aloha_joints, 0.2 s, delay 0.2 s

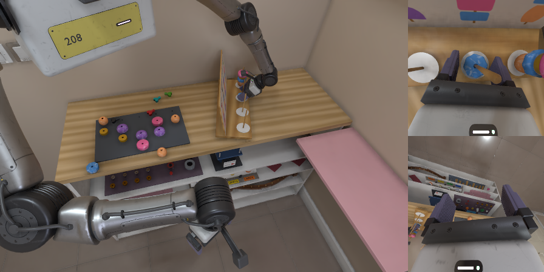R joints 43 14 -63 82 44 -93 55, 506 -44 1081, 0 0 -100, 0 -100 0, 94. L joints 4 57 -62 38 106 -72 -8, 75 621 895, -56 -36 -74, -53 85 0, 62. Torso joints 662. Base. Camera 630 -195 1679, -46 45 -76, 69 73 1
[0.069, 1.002, -1.074, 0.661, 1.856, -1.260, -0.137, 0.66, 0.752, 0.246, -1.097, 1.433, 0.761, -1.625, 0.966, 1.00, 0.662, 0.000, 0.000, 0.000]

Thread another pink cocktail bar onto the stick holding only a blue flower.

[-0.025, 1.336, -1.080, 1.192, 1.927, -1.187, 0.081, 0.66, 0.752, 0.246, -1.098, 1.432, 0.761, -1.624, 0.965, 1.00, 0.662, 0.000, 0.000, 0.000]
